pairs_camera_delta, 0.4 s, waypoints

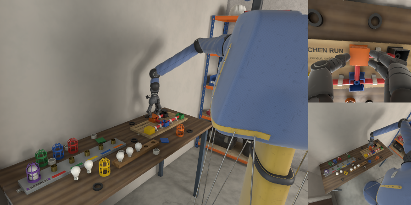R -6 102 1775, -4 91 42, 64 -30 71, 53, tips 0 -38 177, 15 37 178, -15 37 178. Base. Camera 744, 5 -95 -32

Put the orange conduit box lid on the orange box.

position x=+2 y=+3 z=-2 rotation rx=-2.4 ry=+0.9 rz=-2.4 grip=-15 thumb thumb_x=+0 thumb_y=+8 thumb_z=-1 index index_x=+0 index_y=-6 index_z=-1 middle middle_x=+0 middle_y=-6 middle_z=-1 | base forward=+0 left=+0 turn_left=+0.0
